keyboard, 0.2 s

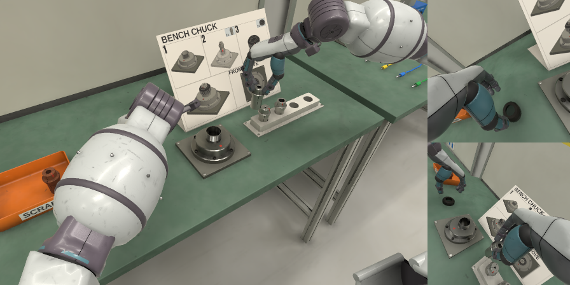R 146 492 748, -6 100 2, -90 -6 43, 19, tips 22 37 153, 30 76 154, 5 78 154. L -166 587 561, -1 100 1, 71 1 -70, 74, tips 21 -11 153, 30 -105 155, 6 -105 155. Camera 669, 2 69 72, 100 -3 0

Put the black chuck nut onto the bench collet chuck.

R> a39 f1 s29 e8 x15 L> d6 f9 w2
